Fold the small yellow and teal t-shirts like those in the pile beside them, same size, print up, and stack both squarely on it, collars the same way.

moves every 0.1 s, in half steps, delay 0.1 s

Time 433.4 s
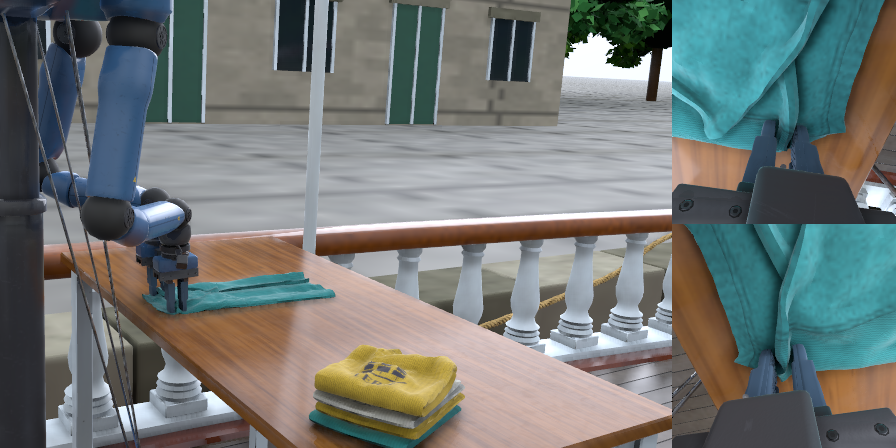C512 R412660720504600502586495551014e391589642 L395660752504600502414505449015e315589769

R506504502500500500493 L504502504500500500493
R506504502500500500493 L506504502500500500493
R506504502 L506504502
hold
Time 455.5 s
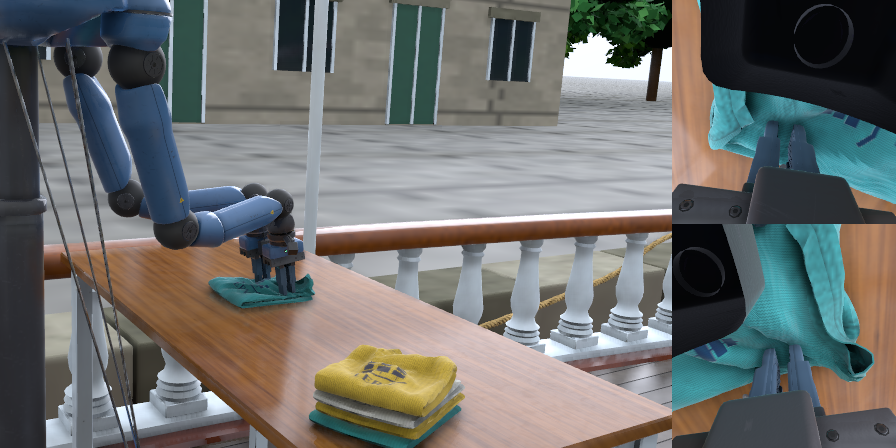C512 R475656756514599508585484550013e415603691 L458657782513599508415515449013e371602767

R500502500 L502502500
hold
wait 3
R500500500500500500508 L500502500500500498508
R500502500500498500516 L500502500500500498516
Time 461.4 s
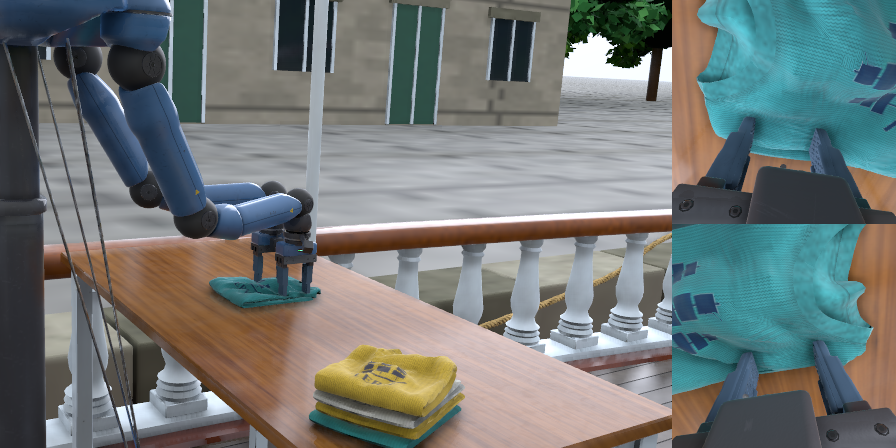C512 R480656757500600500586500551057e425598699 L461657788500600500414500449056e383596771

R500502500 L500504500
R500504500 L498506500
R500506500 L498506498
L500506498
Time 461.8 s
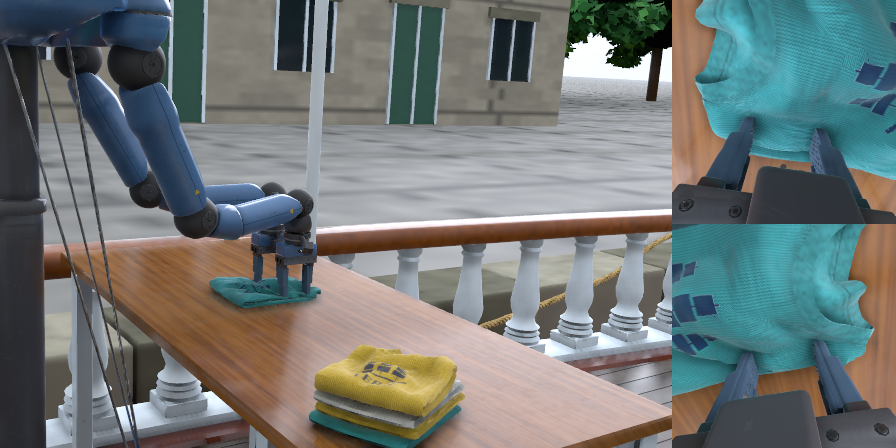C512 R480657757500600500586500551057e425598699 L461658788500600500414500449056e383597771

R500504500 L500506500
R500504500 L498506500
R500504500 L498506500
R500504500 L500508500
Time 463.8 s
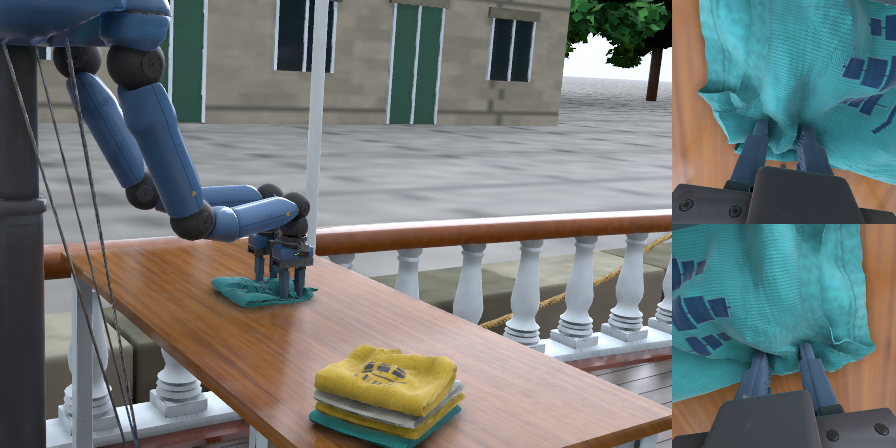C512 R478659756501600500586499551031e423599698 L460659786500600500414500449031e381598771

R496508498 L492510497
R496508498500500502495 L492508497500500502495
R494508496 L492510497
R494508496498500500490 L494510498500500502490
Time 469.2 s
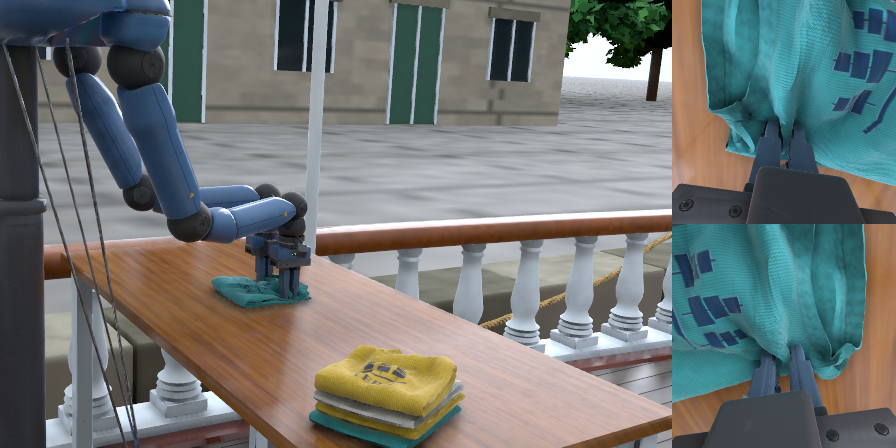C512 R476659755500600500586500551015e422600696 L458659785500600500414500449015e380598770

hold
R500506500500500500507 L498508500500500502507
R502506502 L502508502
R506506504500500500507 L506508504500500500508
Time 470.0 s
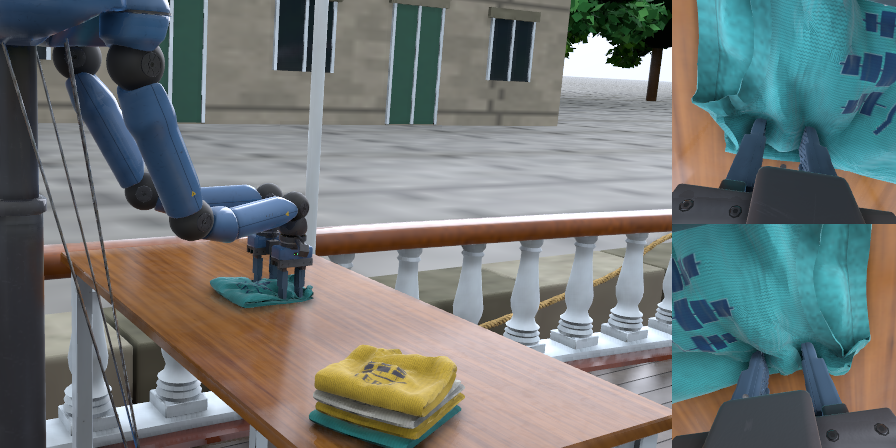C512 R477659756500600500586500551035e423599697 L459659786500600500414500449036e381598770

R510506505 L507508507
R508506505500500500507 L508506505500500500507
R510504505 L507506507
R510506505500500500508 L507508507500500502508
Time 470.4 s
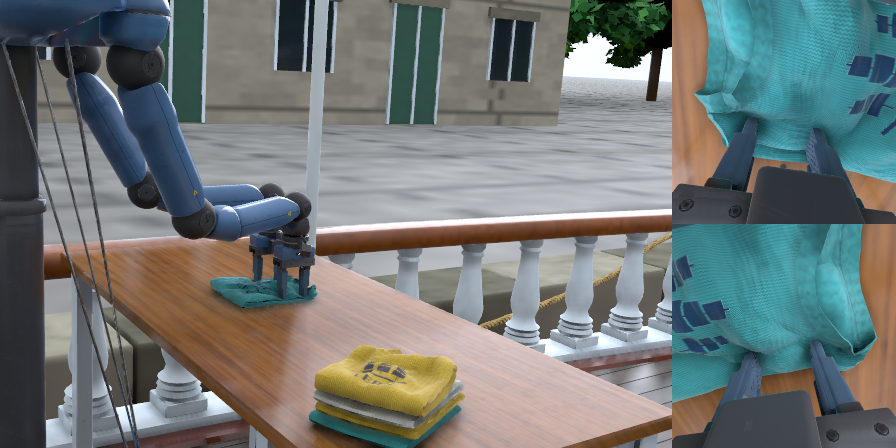C512 R479659756500600500586500551049e424599698 L461659787500600500414500449050e383597771

R509506507 L508506505
R508506505500500500507 L508506505500500500507
R510506505 L507506507
R510506505 L507506507
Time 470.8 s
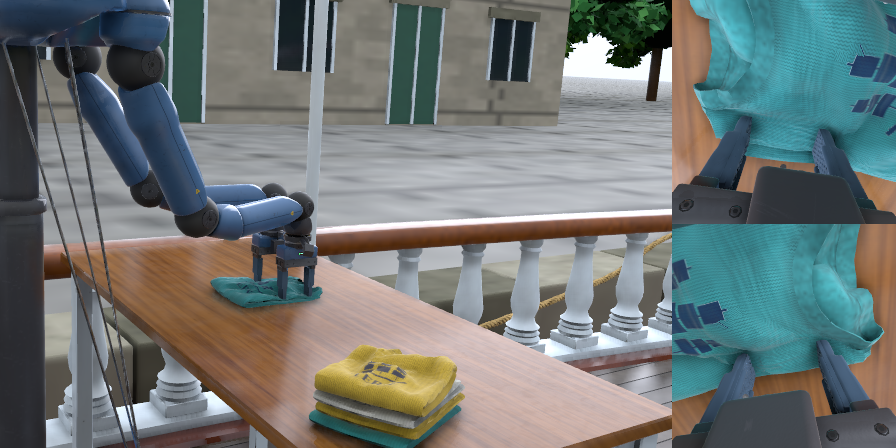C512 R480659757500600500586500551063e425598700 L462659788500600500414500449063e384596771

R510504505 L510506505
R510506505 L510506505
L506506504
hold
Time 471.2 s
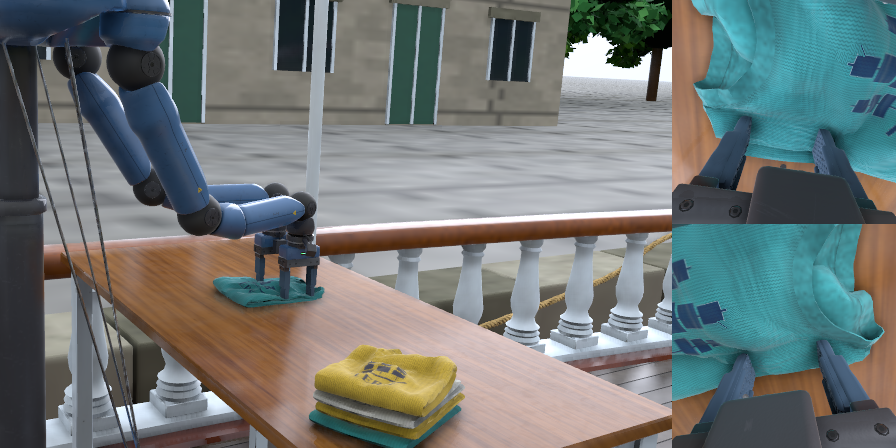C512 R482659758500600500586500551064e427597701 L464659789500600500414500449063e386595772

hold
R502504502 L502504502
R504494502 L504496502
R506484502 L504486502
R504478502 L504478502
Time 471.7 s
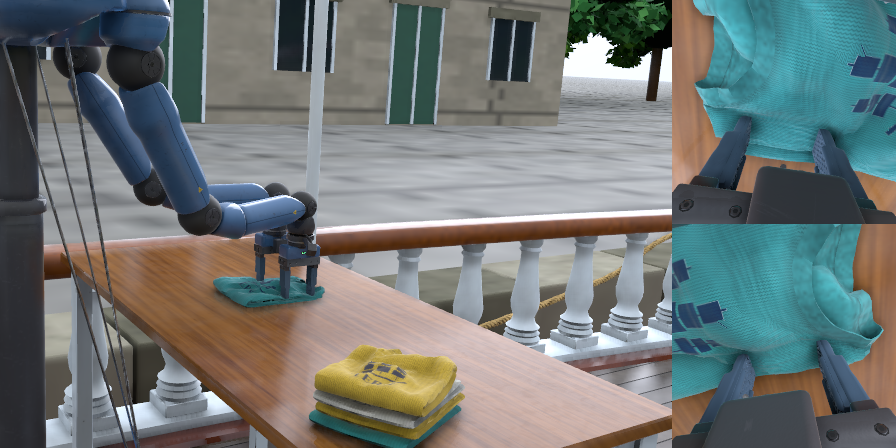C512 R482658758500600500586500551064e427597701 L464658789500600500414500449063e386595772

R502476500500500500497 L502476502500500500497
R498480494506500504500 L496480502496500498500
R495486488511500507494 L488486501491500493494
R493490485511500507500 L484488503487500491500
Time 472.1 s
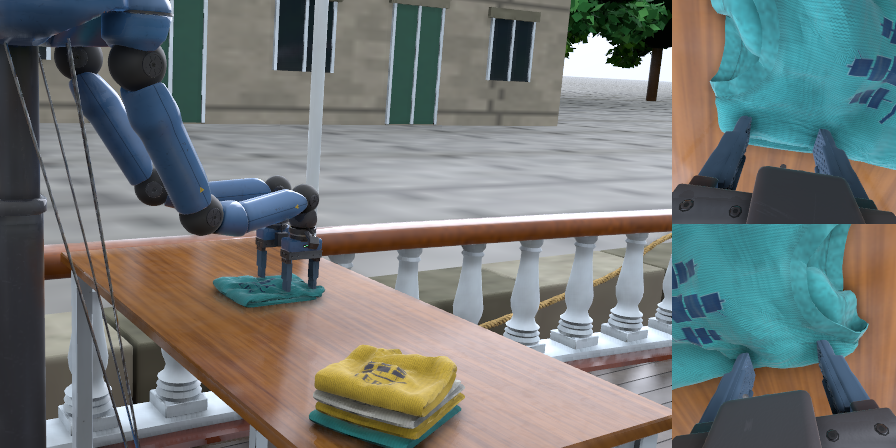C512 R483653758499600502586500551064e427597700 L464654789501600499414500449060e386595773

R495488486511500507493 L484488503487500493497
R495488488513500507500 L484488503487500493500
R495490488513500507500 L486490501489500493500
R497494492 L492494499492500495500
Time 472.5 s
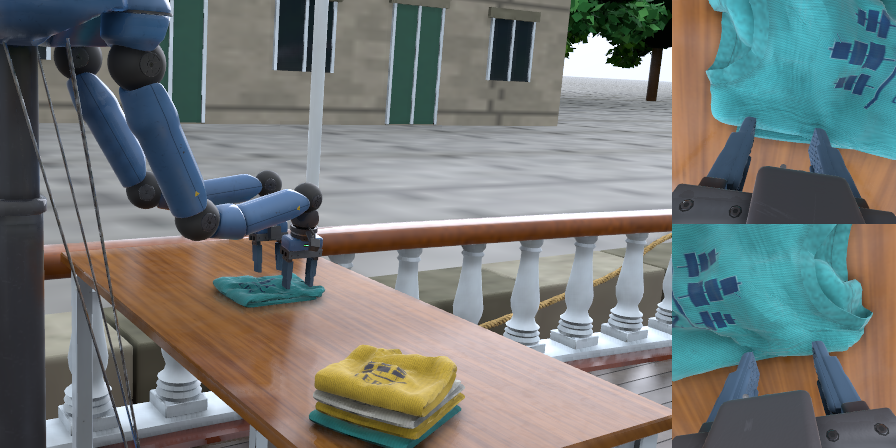C512 R481651755493599511586500551055e426599695 L460651790507599489414500449055e380598774

R498498496502500502500
L500500500
hold
hold
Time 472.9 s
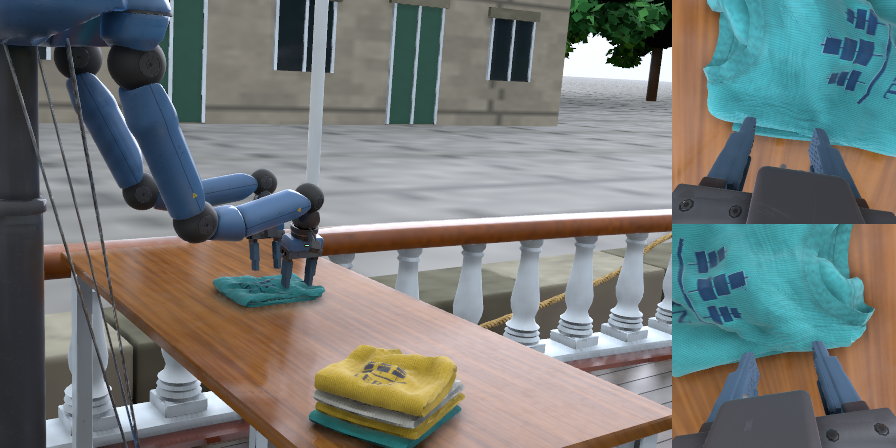C512 R481650754491598515586500551055e425600694 L459650790509599485414500449055e378599774

R502506500 L502506502
R506510500 L506510504
R508512501 L507512507500498500500
R508514501500498500500 L506514506
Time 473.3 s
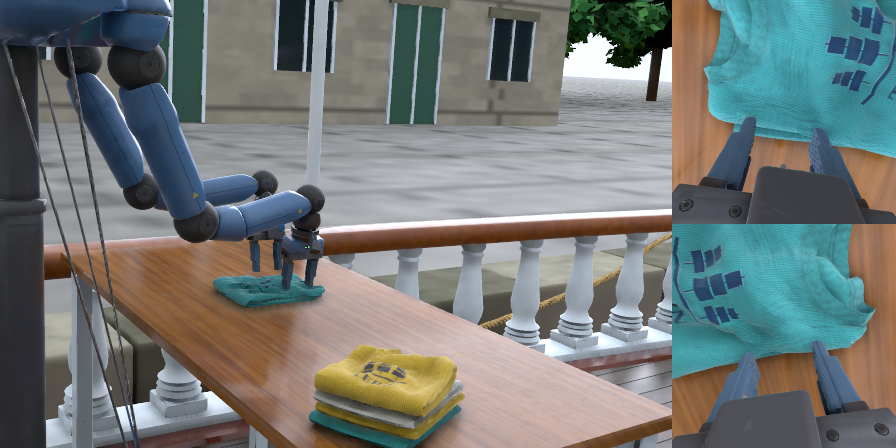C512 R481651754491599515586500551055e426599694 L460651791509599485414500449055e379598775

R504518498 L504518504
R502520498 L500520502
R500522500 L498520500
R500520500 L498520500
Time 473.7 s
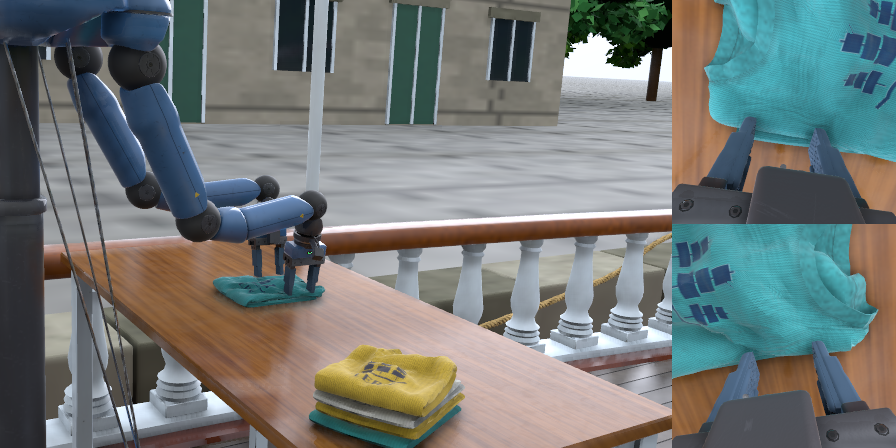C512 R483655754491599515586500552055e426599694 L461655792509599485414500448055e380598775

R500512500 L500514500
hold
hold
hold
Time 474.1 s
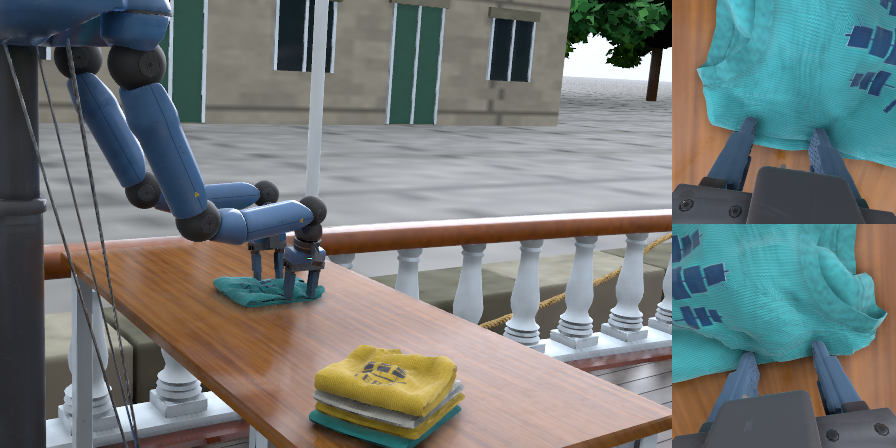C512 R483658754491599515586500552055e426599694 L461658792509599485414500448055e380598775

R500502500 L500502500
R500506500 L500504500
R500508500 L500506498
R498506502 L500506498
R498506502
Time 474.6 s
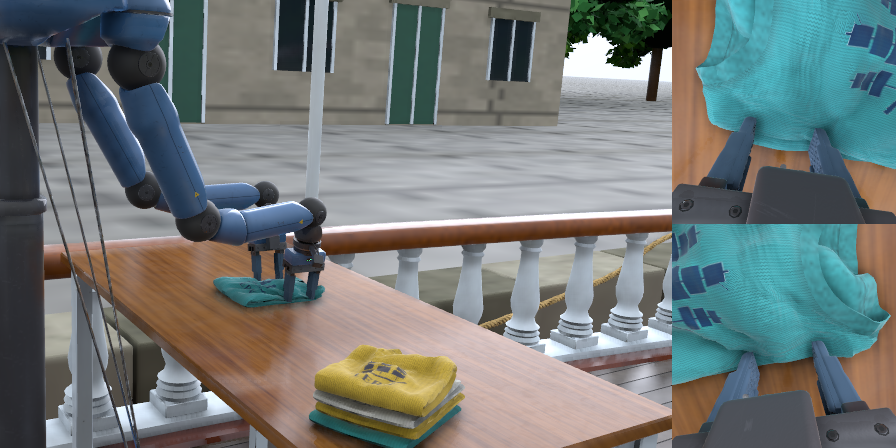C512 R483659754491599515586500552055e426599694 L461659791509599485414500448055e380598775

L500506500
R500506500 L500508498
R500508500
R500508500 L500508498
R498510500
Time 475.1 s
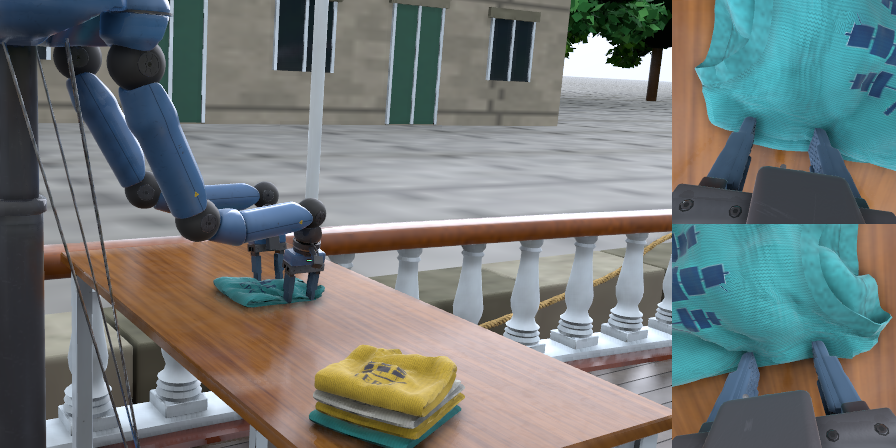C512 R483659754491598515586500552055e427599695 L461659791509599485414500448055e380598775

R498510500498500500496 L500510498500500502496
R496510500 L498510498
R494510500500500502492 L496510496500500500492
R494510498 L496510496
R494510496498500500495 L494510496500500502495
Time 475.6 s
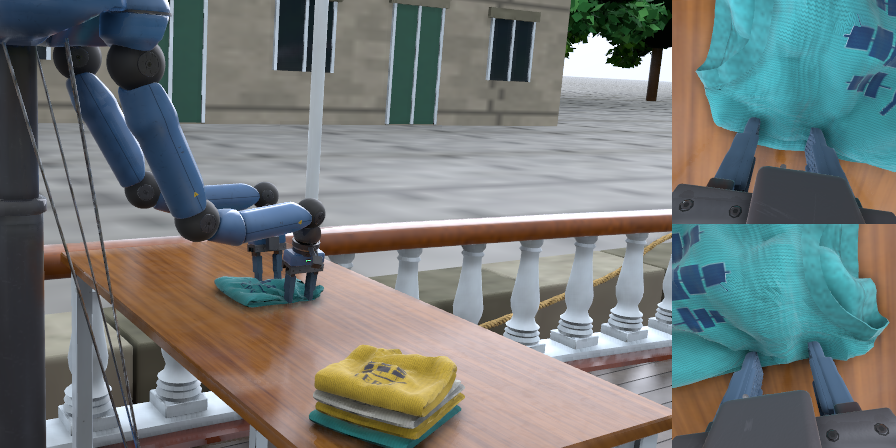C512 R482660754491598515586500551047e426599694 L461659791509599486414501448047e380598775

L494510496
R494512498498500502496 L494510496500500502496
R492512495 L494512496
R492512495498500500495 L494512496500500500495
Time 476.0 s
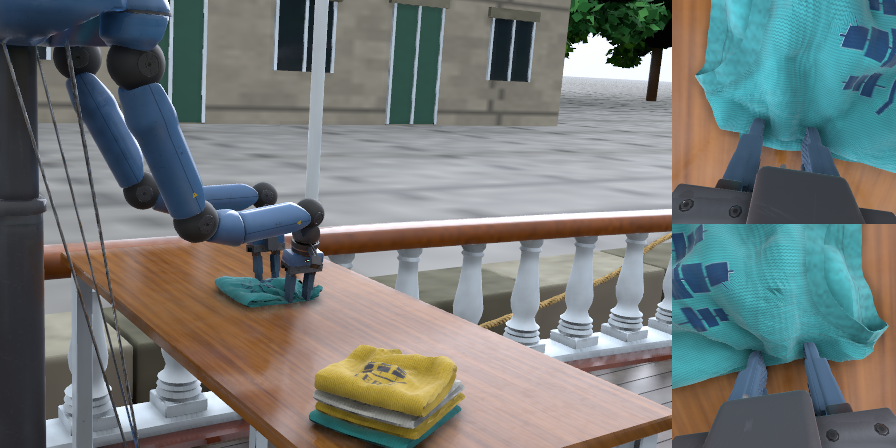C512 R481660754491598515586500551039e426599694 L460659791509599486414500448039e379598775

R492512495 L492510495
R494514498498500500496 L494512496498500502496
R492514495 L494512496
R492514495498500502495 L494512498500500502495
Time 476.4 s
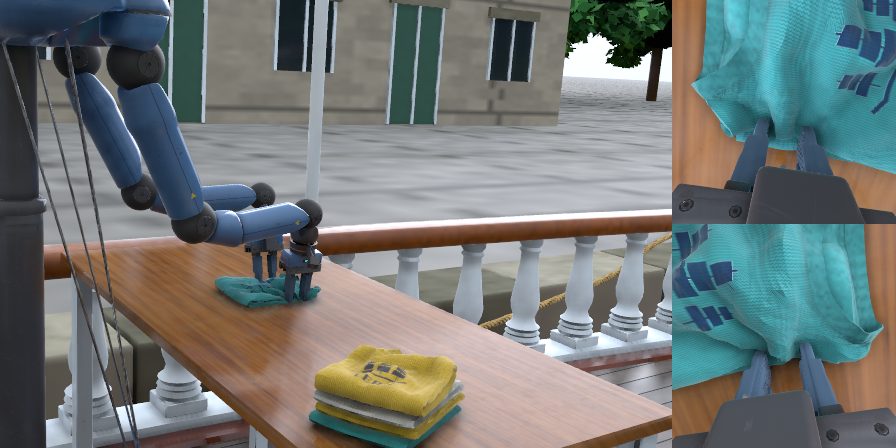C512 R481660753492599515586499551031e425600693 L459659790510598485414501448031e378599774

R492514495 L494512496
R494512496498500502495 L494512496500500502496
R492514495 L494512496
R492514495498500500490 L494512496500500500490
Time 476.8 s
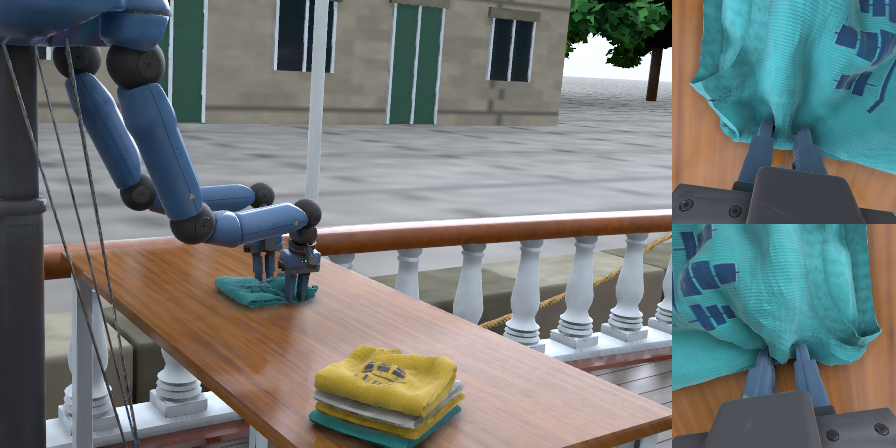C512 R480660753491598515586500551023e424600693 L458659789509598485414500448023e377599774

R490514495498500500490 L492512495500500500490
R492514495498500502493 L494512498502500502493
R494514496498500502493 L496512498502500502493
hold
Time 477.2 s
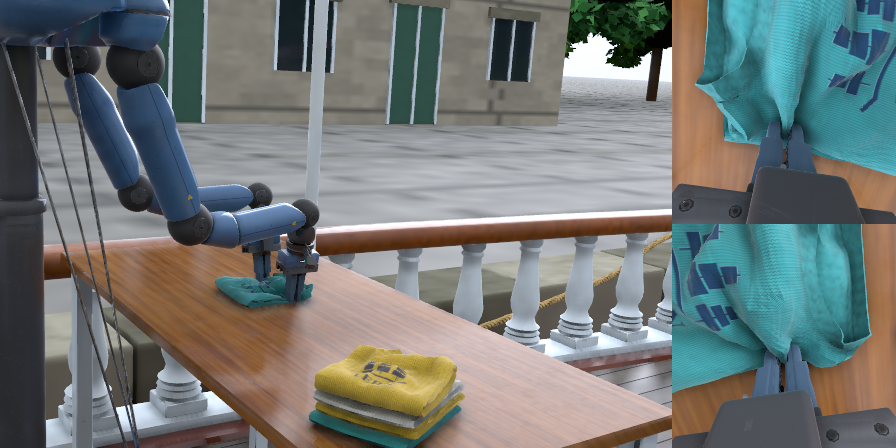C512 R479660752492598516586499551008e423601692 L457659789510598485414500448008e376600773

hold
R496514498
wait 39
L494508498502502504500
L491504493
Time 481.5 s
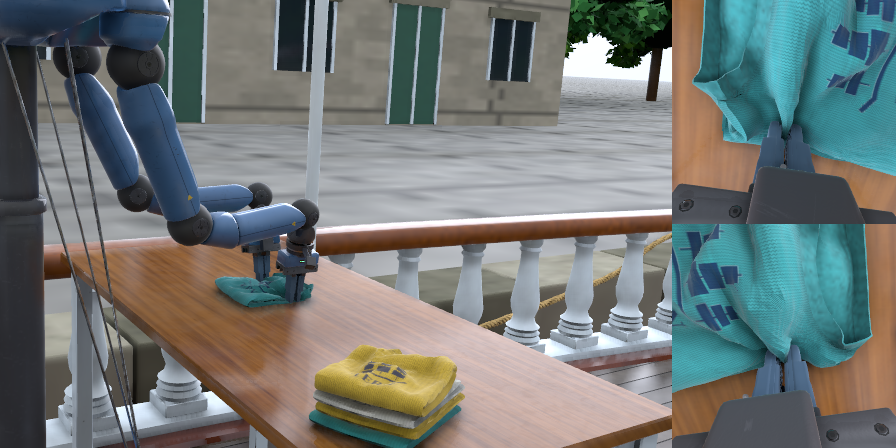C512 R479660752492598516586499551008e423601692 L457659789509599486414501448007e376600773

L491500491504500504500
L491498493504500504513
L490498495
L492500495
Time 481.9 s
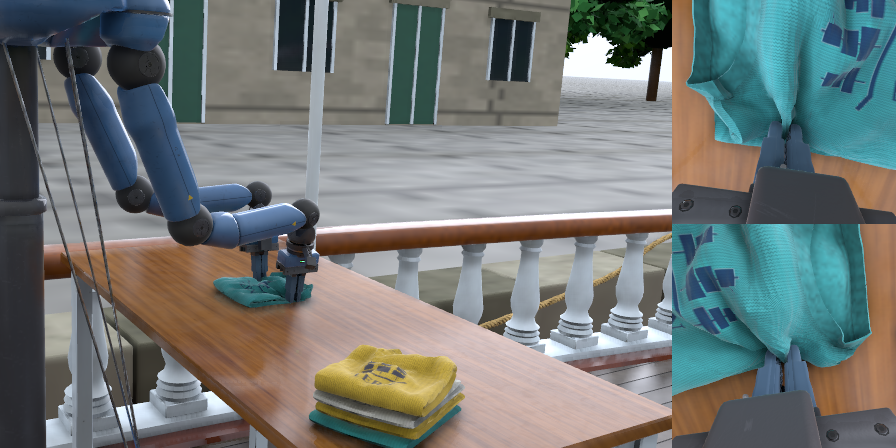C512 R479660753492598516586499551008e423601692 L455658787507599488414500449006e375600772

hold
L500498500500500502503
L502484502502500502500
L504468502504500502500
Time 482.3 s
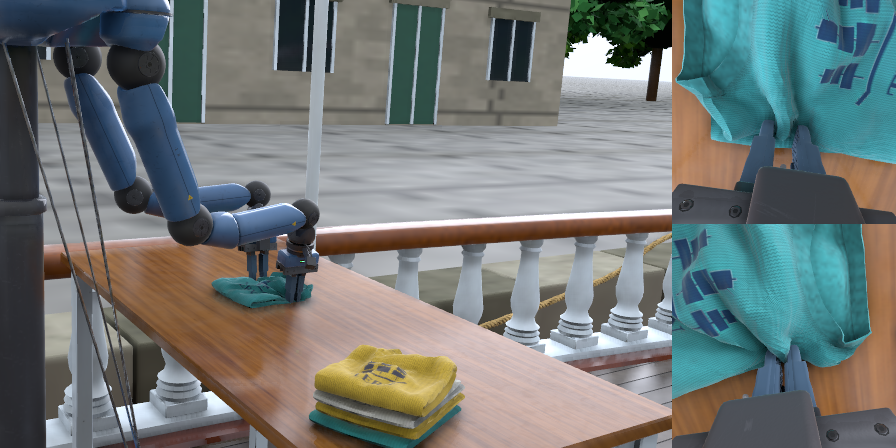C512 R479660753492598516586499551008e423601692 L454658787506599488414499449021e374601772

L504460500504500502500
L506464500504500502516
L510480505
L517496509502500502517
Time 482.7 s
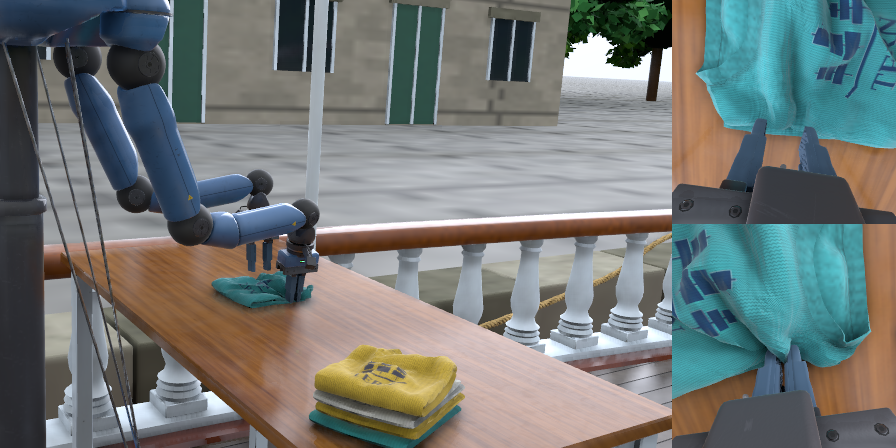C512 R479660753492598516586499551008e423601692 L455650787505599491414500449037e375600772

L519504512504500502500
L519506510504500502515
L519506510
L517504509502500502500
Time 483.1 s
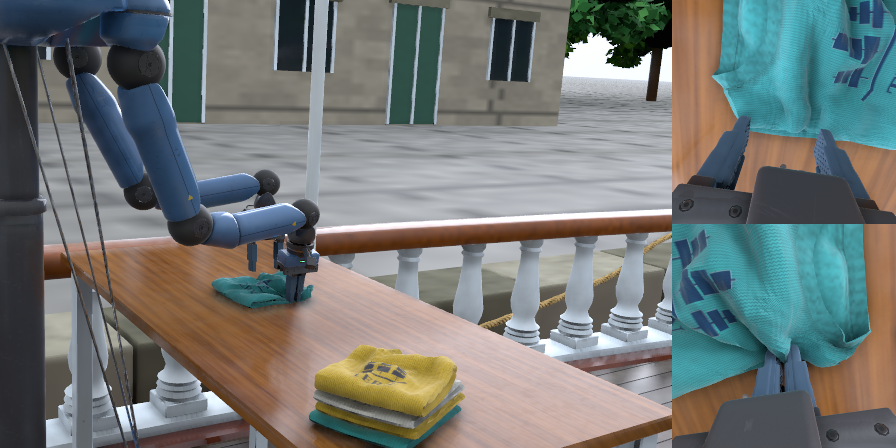C512 R479660753492598516586499551008e423601692 L459650789503600493414499449066e380598773

L511504507
hold
hold
hold
L500506500492502497500
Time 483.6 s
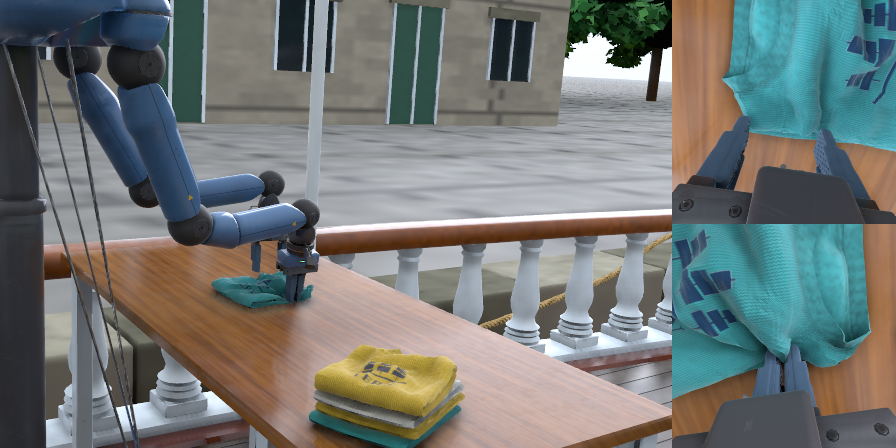C512 R479660753492598516586499551008e423601692 L461651790502600494414499449066e382597773

L500510498484502495500
L500512500480500494500
L500514500482500495500
L502516500490500497500
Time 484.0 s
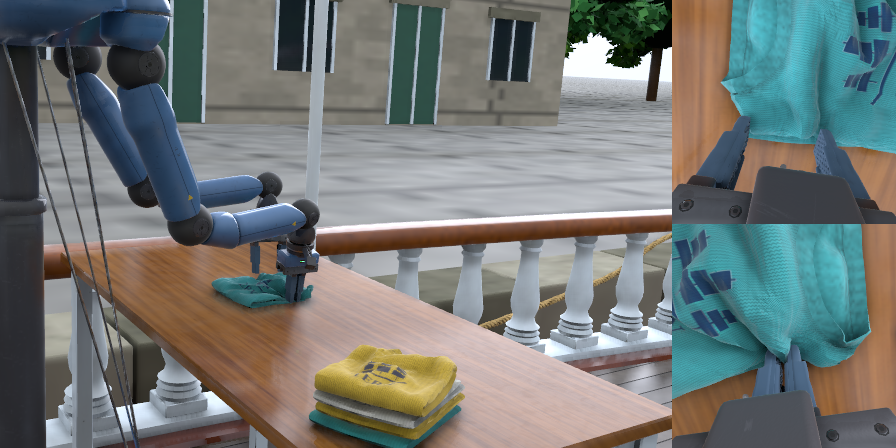C512 R479660753492598516586499551008e423601692 L461653790505599484414497450066e381597775

L502520500
L500522500
L500520500
L500514500
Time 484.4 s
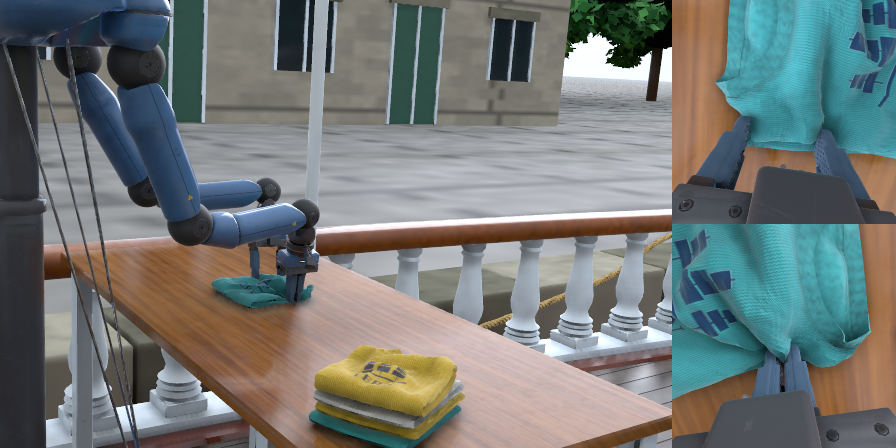C512 R479660753492598516586499551008e423601692 L461657790507598480414496450066e381597776

hold
hold
L502500500
hold
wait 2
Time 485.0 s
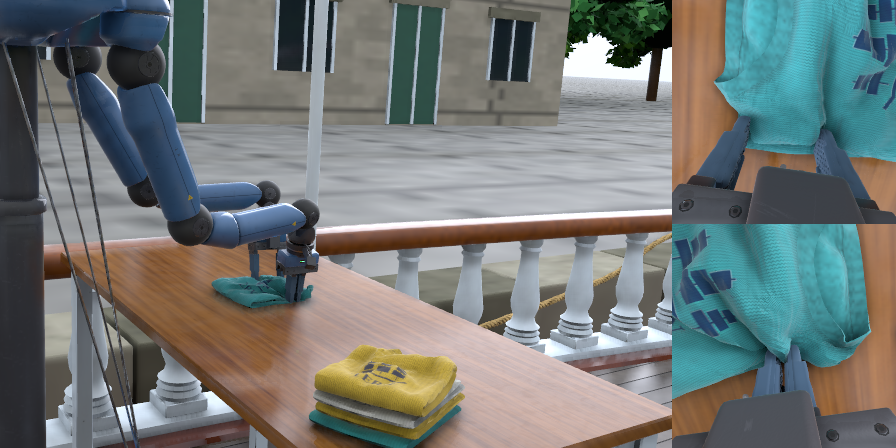C512 R479660753492598516586499551008e423601692 L461658790507598480414496450066e381597776

L504502502
hold
L502502500
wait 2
L500504500
L500506500
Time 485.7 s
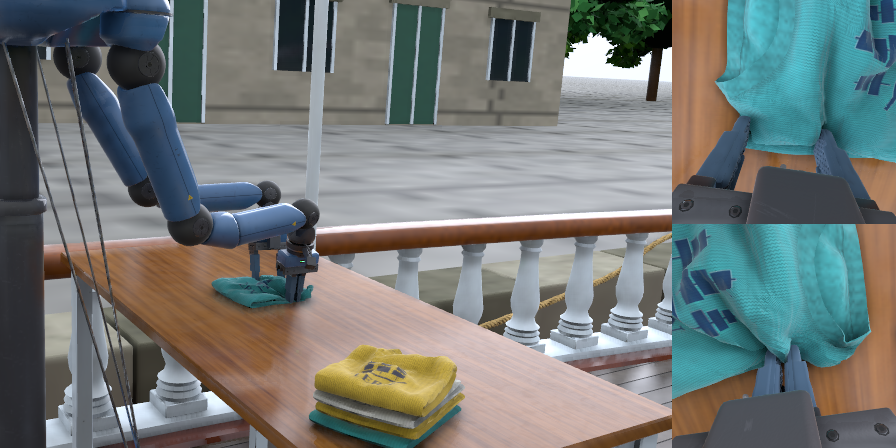C512 R479660753492598516586499551008e423601692 L461658790507598480414496450066e382597776

L502508500
L502508498
hold
L500508498
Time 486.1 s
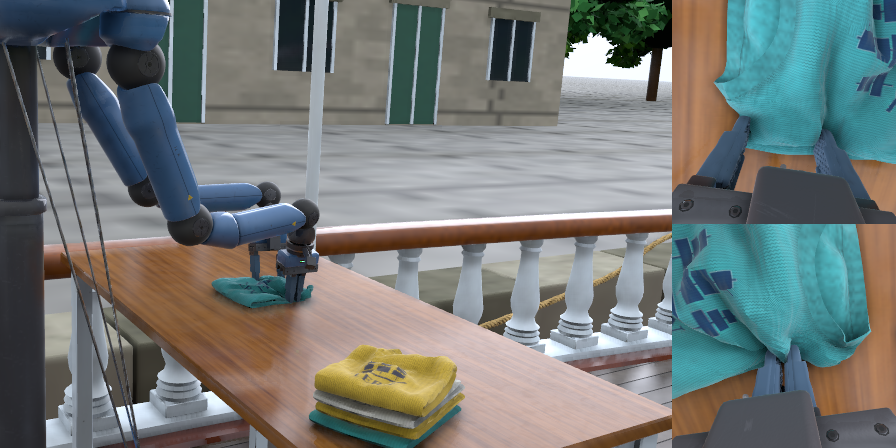C512 R479660753492598516586499551008e423601692 L461659790507598480414496450066e382597776

hold
L500510498
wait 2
L498510498498502502495
hold
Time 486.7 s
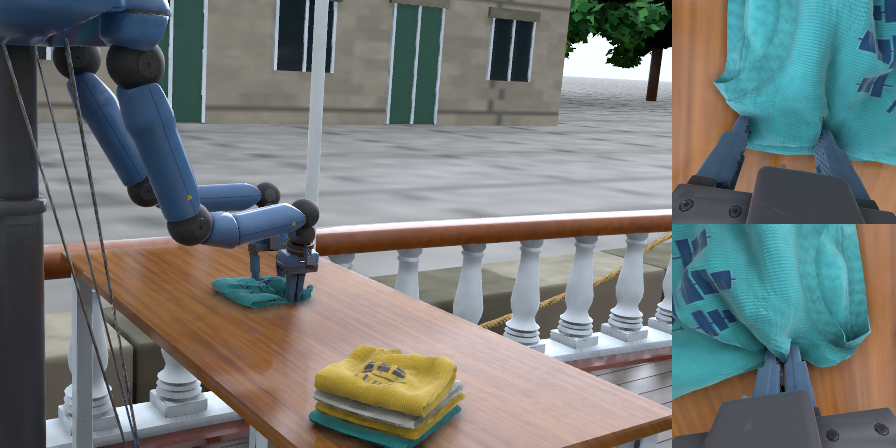C512 R479660753492598516586499551008e423601692 L461659790508598480414497450066e381597776

L496510496498500502490
L494510494
L492510495498500504494
L492510495
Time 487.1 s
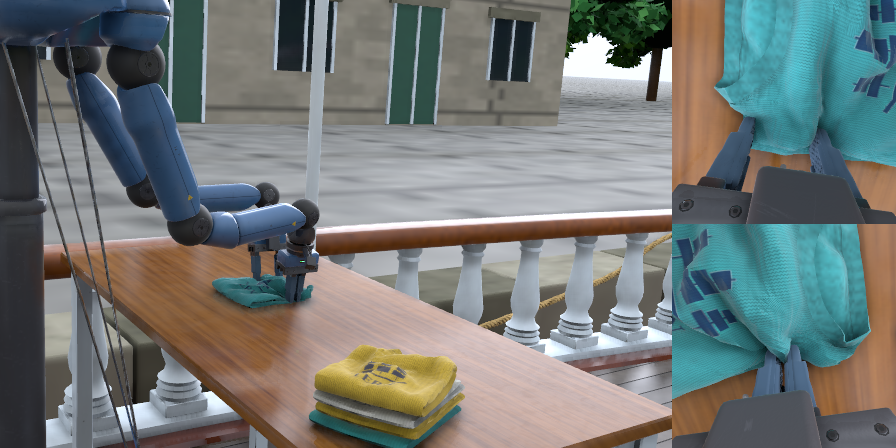C512 R479660752492598516586499551008e423601692 L461659789508598480413497450051e381597776

L492510495500500504495
L490510495
L492510495498500504495
L492510495
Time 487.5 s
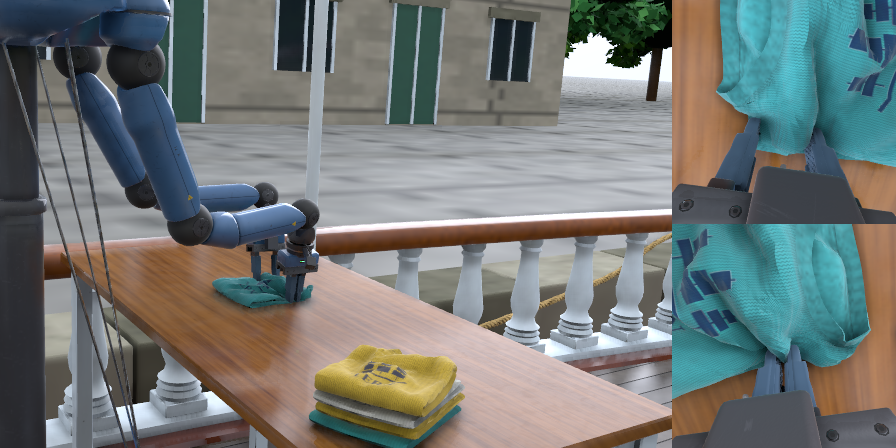C512 R479660752492598516586499551008e423601692 L460659789507598480413496450042e380598775

L492510495500500502494
L492512495
L492510495498500504495
L490510495
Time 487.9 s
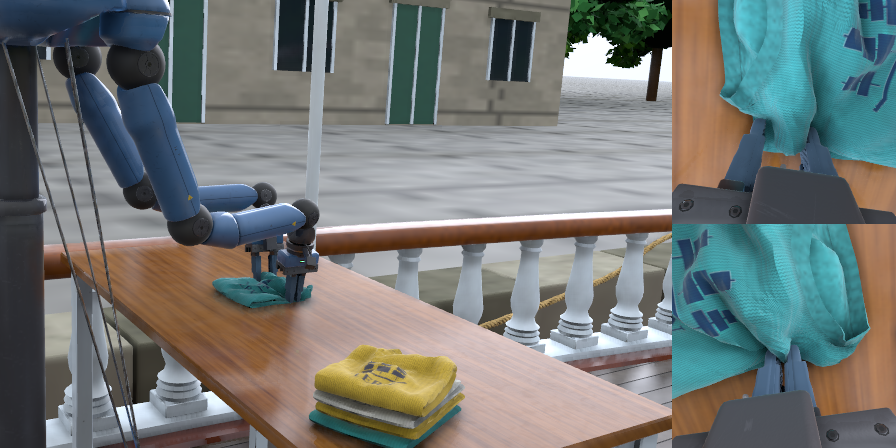C512 R479660752492598516586499551008e423601692 L459659788508598480414496450033e379598775

L492512497500500502494
L492510495
L490510495500500504494
L492512495
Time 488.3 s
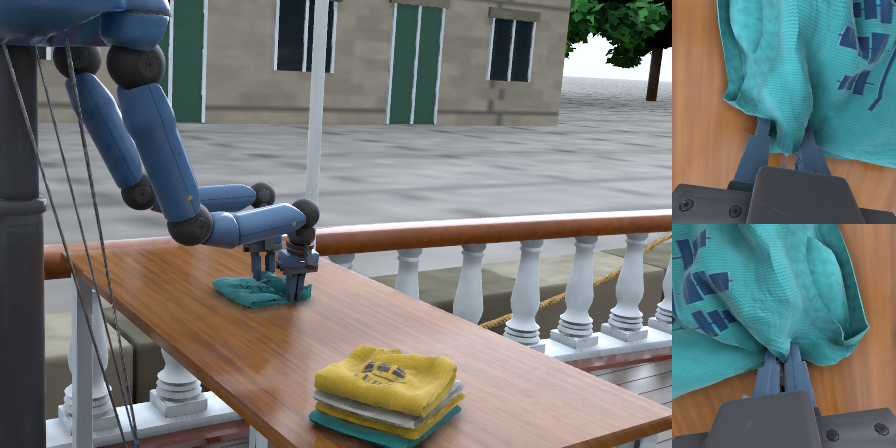C512 R479660752492598516586499551008e423601692 L458659787507598480414496450024e378599774

L492512495500502502490
L488510495500500500490
L488512495500500500492
L492512497500500502492
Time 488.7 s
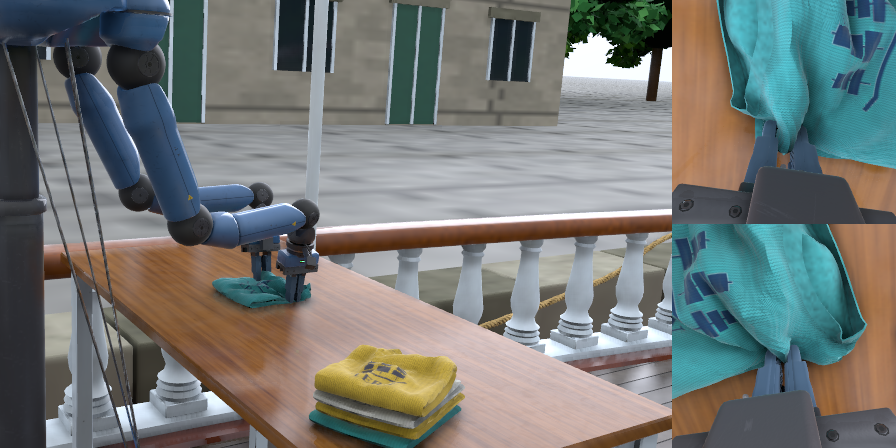C512 R479660752492598516586499551008e423601692 L456659787508598480414497450017e376599774

L496512498500500502492
hold
L496510500500500502494
L496510500500500502494
L498512500500502502494
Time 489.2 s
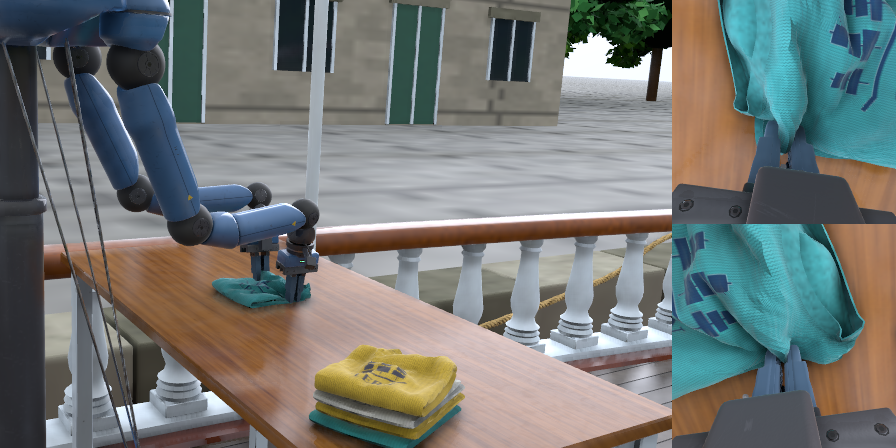C512 R479660752492598516586499551008e423601692 L456659787509598480414498449012e375600774

hold
hold
L498512500500500502494
L498512500500500502494
L498510500500500502495
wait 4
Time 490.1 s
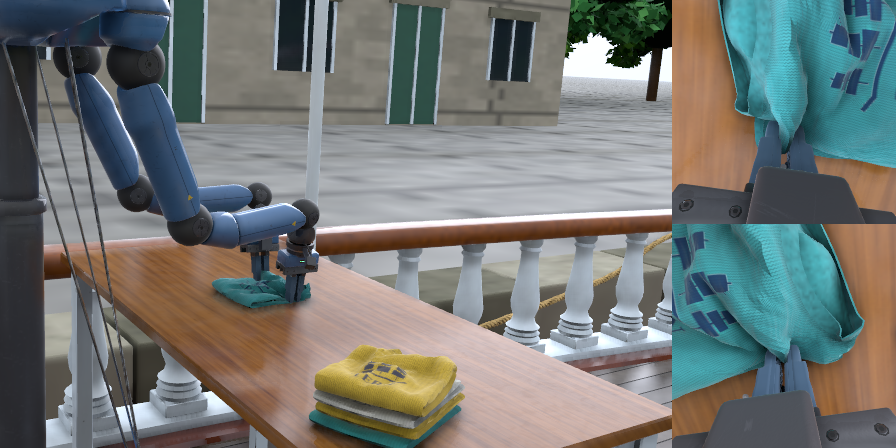C512 R479660752492598516586499551008e423601692 L456659787509598480414497450011e375600774

hold
R496512498496500504500
L498512500502500502500
R496510498496500504500
R496508498496500504500 L496510498502500500500
R498504498 L498504500
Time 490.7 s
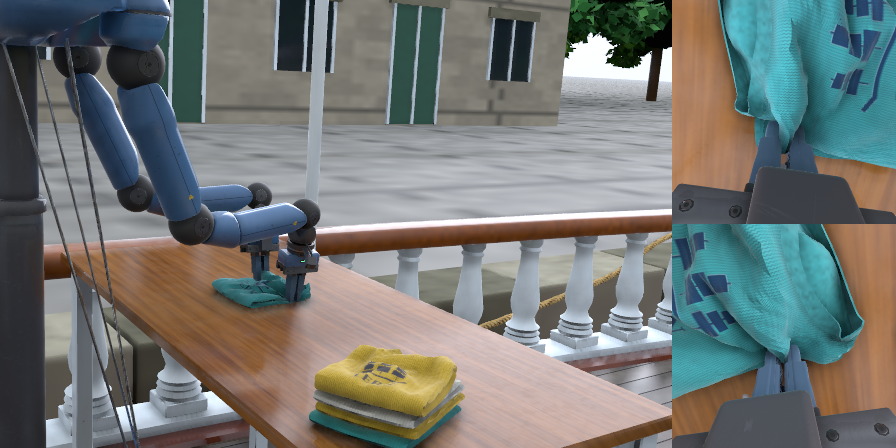C512 R479659752490598515586501551008e424601692 L456659787508598481414497450011e375600774

R498498498 L498500500502500500500
R498494498498500498500 L498494500
R496488498 L498488498502500498500
R494480498502500496500 L494480498502498496500
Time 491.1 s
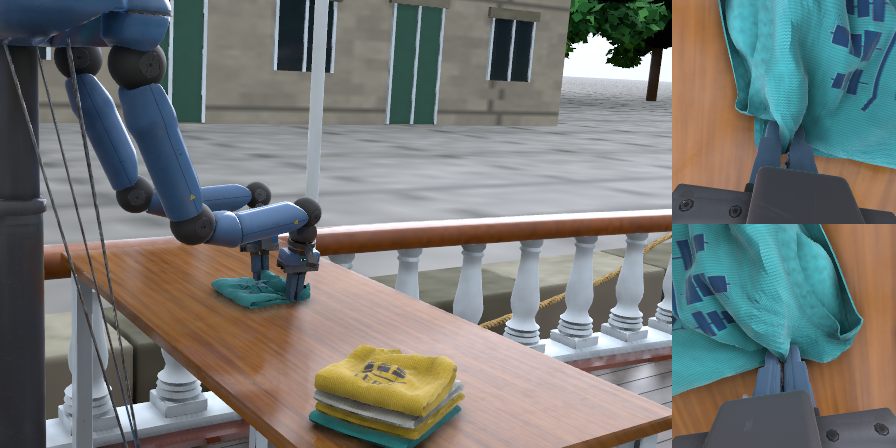C512 R479659752490599514586502551007e423601692 L456658787509598482414499449011e374600773

R494474498502500494500 L492474495502498496500
R492472495502502494500 L494470496504500494500
R492470495504502494500 L494470496504500494500
R494470496 L492472495502498494500
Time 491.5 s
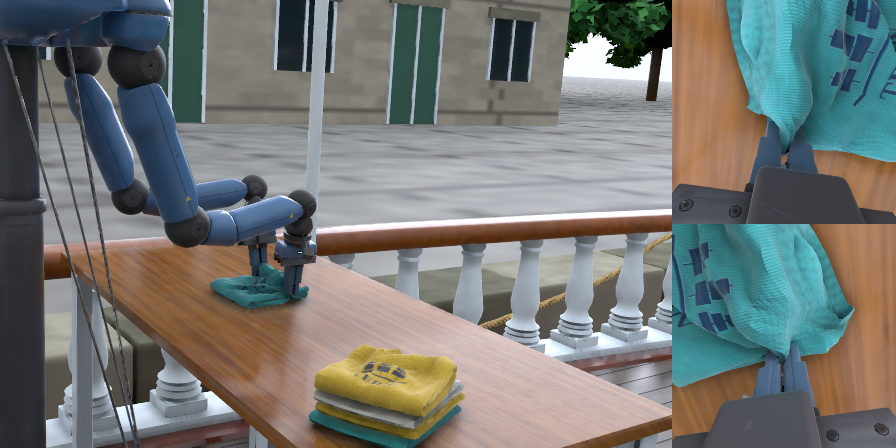C512 R477653752494599515586497551007e421602690 L455653786513598484414503449011e371602772

R494470498502500496500 L494472496502498494500
R492472497502502494500 L494472496502498494500
R492474497502502494500 L494472498502498494500
R496484498502500496500 L496482500502500496500
